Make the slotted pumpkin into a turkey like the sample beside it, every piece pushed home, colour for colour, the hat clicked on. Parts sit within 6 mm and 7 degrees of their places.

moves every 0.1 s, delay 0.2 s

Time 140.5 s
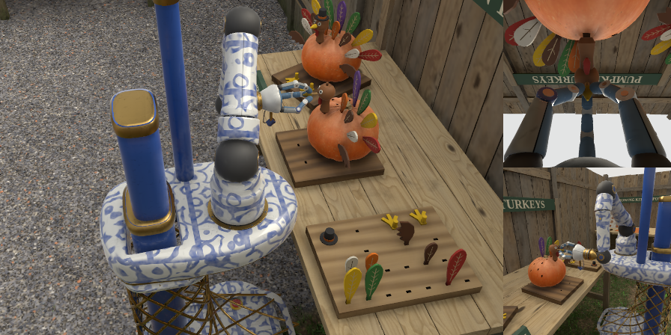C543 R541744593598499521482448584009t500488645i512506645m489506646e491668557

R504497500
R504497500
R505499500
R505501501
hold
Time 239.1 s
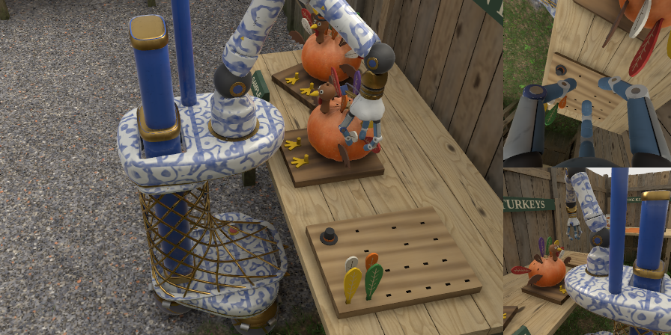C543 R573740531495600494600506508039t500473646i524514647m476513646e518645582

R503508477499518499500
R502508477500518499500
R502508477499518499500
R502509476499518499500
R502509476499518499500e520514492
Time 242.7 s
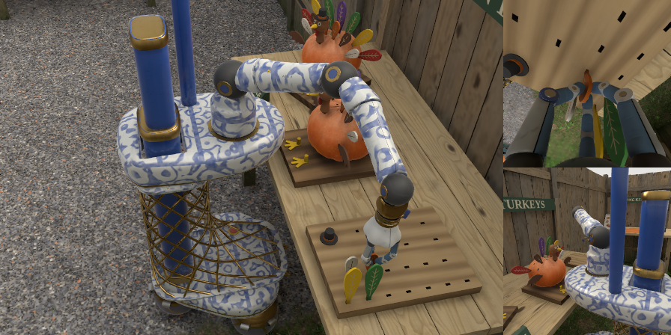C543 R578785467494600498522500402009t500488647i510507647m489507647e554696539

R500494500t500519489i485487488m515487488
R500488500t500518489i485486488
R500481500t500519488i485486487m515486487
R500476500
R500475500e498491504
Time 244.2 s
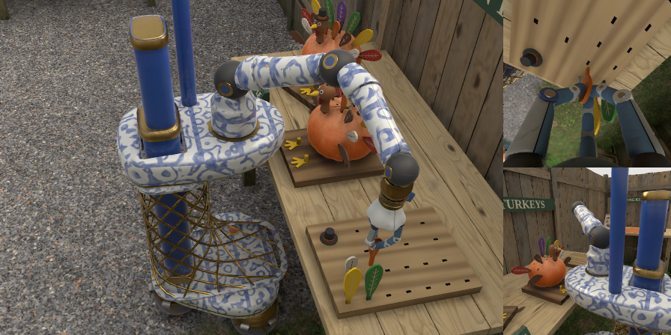C543 R578768468494600498522500402001t500489646i506505644m494505644e552689542

R497459530499490500500
R496459533499489500500t500522486i487483487m513484488e490467535
R497460536499488500500t500524484i486483486m514484487
R497461537499487501500t500523485i486482486m514483487
R496462538499486501500
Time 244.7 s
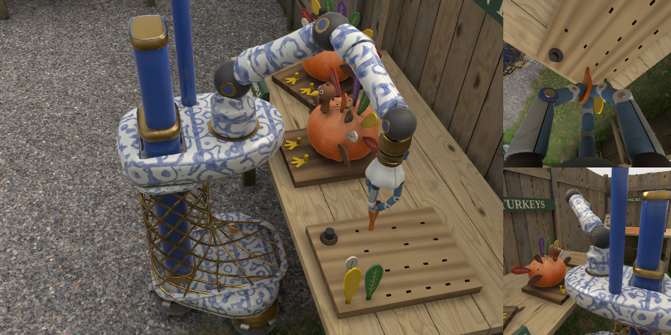C543 R576747483496600495537497407001t500489645i506505644m494505643e548672557

R496464540499485501500m513483487
R496466542499485501500
R496467542499485501500i487482487m513483488
R496469544499484501500e465477527
R496470545499483501500
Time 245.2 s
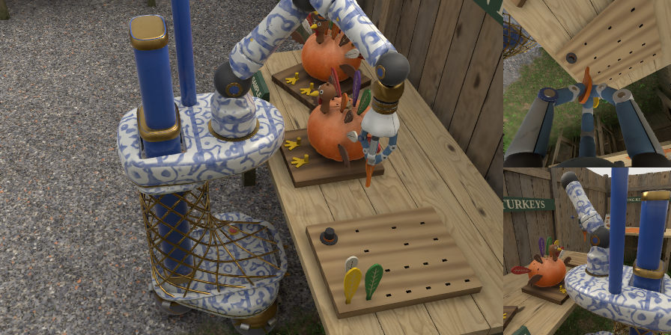C543 R574728504498600490561494421001t500489645i506505644m494505643e534654576

R497472547498483502500i488482487m512483488
R496474547498484502500
R496476549498484502500i489482488m510483489
R495478550498483502500
R495481551498483502500
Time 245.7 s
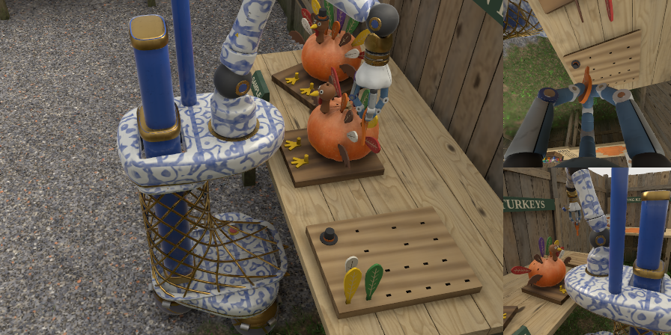C543 R572712529500599486582492444001t500489645i506504644m494505644e511642587

R495484551498483503500i490482489
R495488551498484503500
R495490553498484502500i491482489m509483490
R495494554498484502500
R495498553498485503500
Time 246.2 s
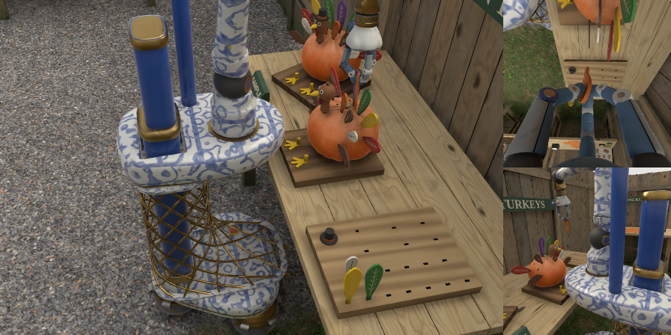C543 R570704557502598481596493473001t500488646i506504644m494504644e488638569

R496504554498486503500
R496509553498486502500i492482490m508483491
R496515551498487502500
R496521548498488502500
R497529543498489502500
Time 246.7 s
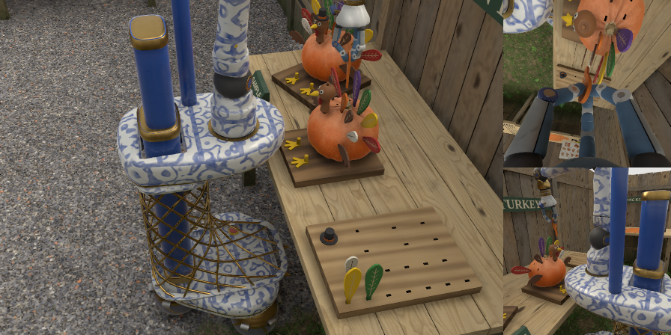C543 R568705586504597476600496501001t500488646i506504644m494504644e489638572

R497535537499490502500
R499538526500492502500
R500536516500495501500
R500527507
R500518502i492483491m507483491
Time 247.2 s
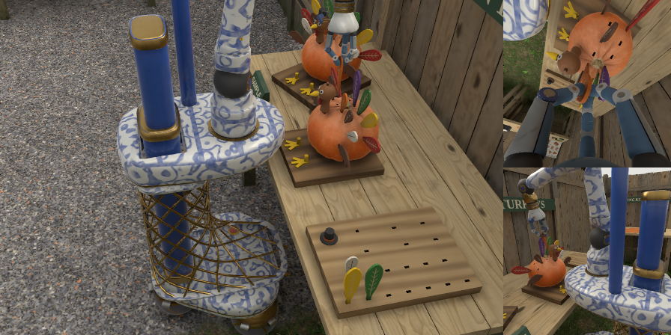C543 R567723605505596473598500519002t500488646i506504644m494504644e494639587

R500512499
R501508499
R501504499
R500502500500499500500
Ri493483491m506484492
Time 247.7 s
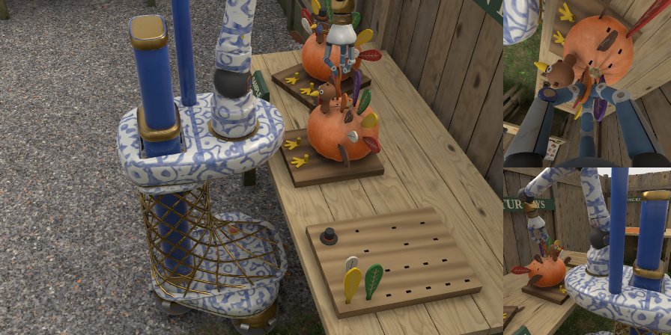C543 R567732606505596474598500520002t500488646i506504644m494504644e496640592

hold
Ri493484491
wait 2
R500502501500500499500
R500504503
R500505504500500499500
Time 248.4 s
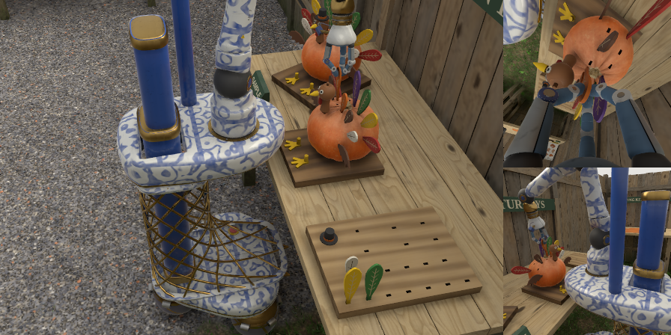C543 R567732607505596474598500520002t500488646i506504644m494504644e496640592

R501505504e499501507
R501506502501500499500
R500506500
R500506498
R500506499
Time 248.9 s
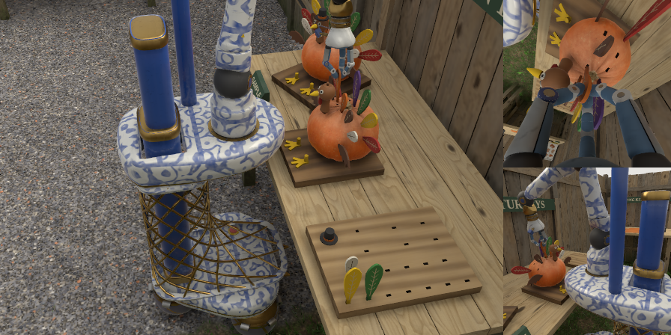C543 R567735608507596474598498520002t500488646i506504644m494504644e496640595

R500506499
R501504499
hold
R500500500
hold
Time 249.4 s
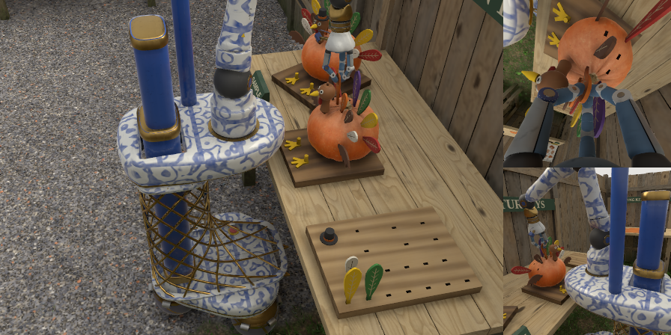C543 R567738608507596474598498520002t500488646i506504644m494504644e496640596

hold
R500500500
hold
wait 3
R500506499
R501513497
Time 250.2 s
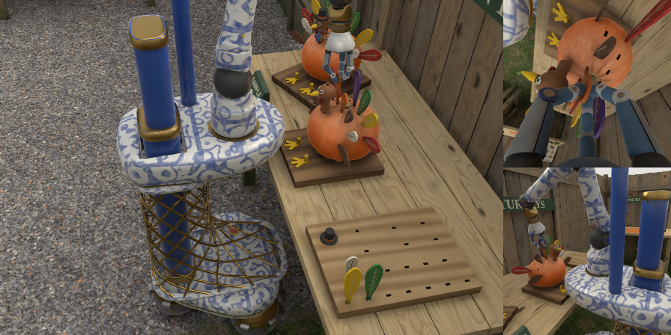C543 R567738608507596475598498520002t500488646i506504644m494504644e496640596

R501515497500501500500
R501513497
R501508498
R500503499
hold
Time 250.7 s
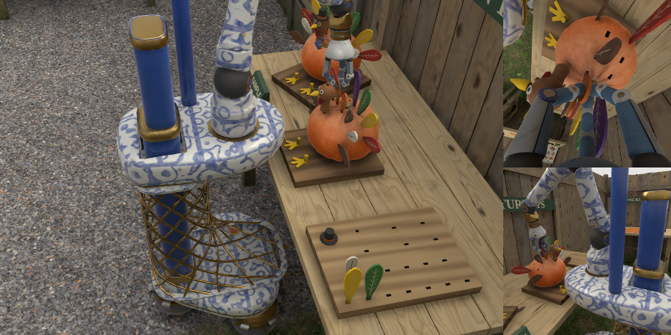C543 R568745606507596474598499520002t500488646i506504644m494504644e498641599

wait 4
Rt500519488i493489494m507489494
R500501500t500508496i498495498m502495498
Rt500499500i501500500m499500500
Rt500499500i501500500
Rt500499500i502501500m498501500
R500499499t500499500i502501500m498501500
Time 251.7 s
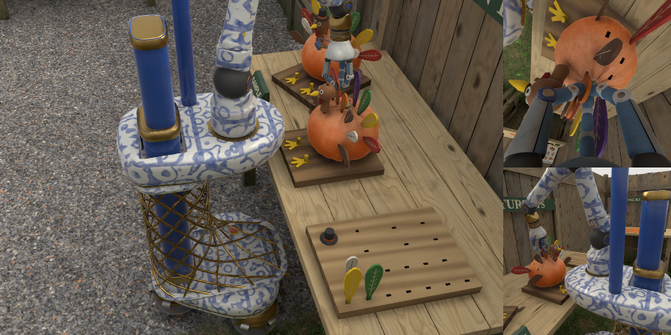C543 R567745606507596474598498520003t500487646i506505644m493505644e498642600

R500492501t500495499i506503500m494503500
R499483504t500488500i513507501m487507501
R499478504t500486500i515508502m485508502
R500476500t500491501
R503477488i507503501
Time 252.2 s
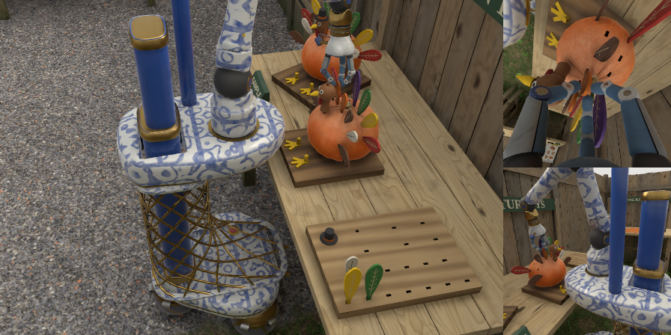C543 R567740607507596475598498520023t500477646i515510645m484510645e497641598

R505479474
R507483461
R507486453
R507490449
R506493448
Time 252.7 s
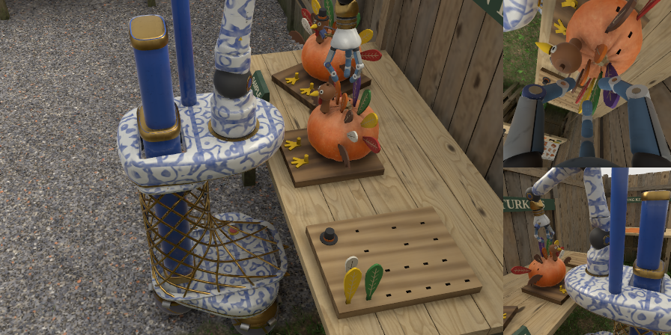C543 R570729594507597475598498520041t500471647i525514646m476514646e494639587

R505495448499501500500
R505496448499502499500
R504498448501506498500
R503499448502510497500
R503501448503513496500
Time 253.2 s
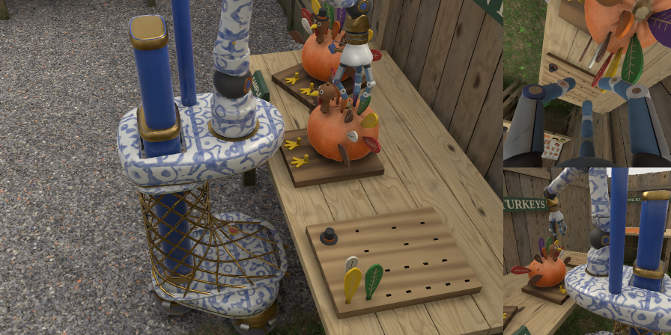C543 R572726565507597475598497517041t500471647i525514646m476514646e492638577

R502502448503515495500
R502502449503517495500e520503519
R501503451504517495500e530506523
R501504454504517495500
R499505455504517496500
